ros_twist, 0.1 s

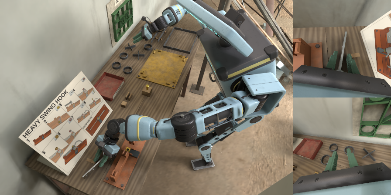R 513 -441 168, 81 -7 -58, -8 -100 0, 30. L 770 328 31, 52 44 -73, 64 -77 -1, 30. Base. Camera 604 755 1001, -9 -63 -77, -99 14 1

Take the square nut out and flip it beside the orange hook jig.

right_twist: {linear: {x: 0.000, y: 0.000, z: 0.000}, angular: {x: 0.00, y: 0.00, z: 0.00}}
right_gripper: {position: 0.030}
left_twist: {linear: {x: 0.003, y: -0.003, z: -0.004}, angular: {x: 0.00, y: 0.00, z: 0.00}}
left_gripper: {position: 0.030}
cmd_vel: {linear: {x: 0.000, y: 0.000}, angular: {z: 0.00}}
